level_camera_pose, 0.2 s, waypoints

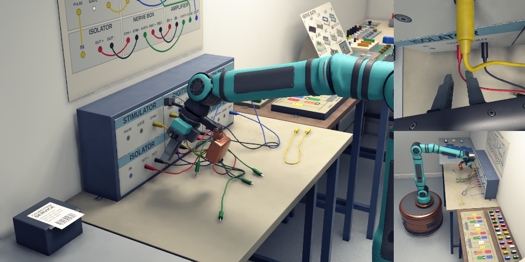R -95 662 1425, -51 85 -9, 31 28 91, 22. Camera 760, -1 38 93, 100 2 0
R476666606449585491531528591022

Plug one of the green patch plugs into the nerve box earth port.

R485662604474595482491516598022
